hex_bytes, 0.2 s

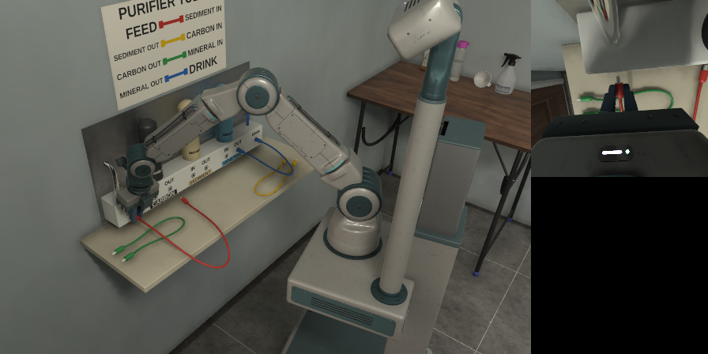R -362 861 1089, -23 95 19, 63 0 77, 13. Base. Camera 928, 1 55 83, 100 -1 0

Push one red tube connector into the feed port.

8317FC80A800800800FFF800800800
